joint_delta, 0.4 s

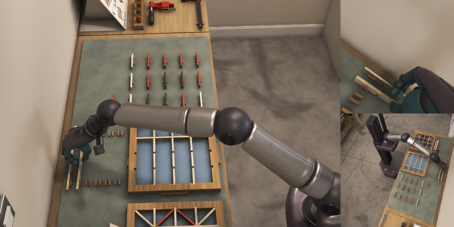R joints 20 58 1 42 16 44 -27, 787 -197 48, 3 0 -100, 100 -1 3, 12, tips 15 33 124, 24 60 125, 6 61 125, -10 40 66, -21 39 60. Torso joints 571. Base. Camera 508 640 1254, -1 -64 -77, -100 3 -2

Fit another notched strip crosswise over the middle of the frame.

R504503507519504475490490t500505500i500496500m500495500r500500500l500500500 B500500500
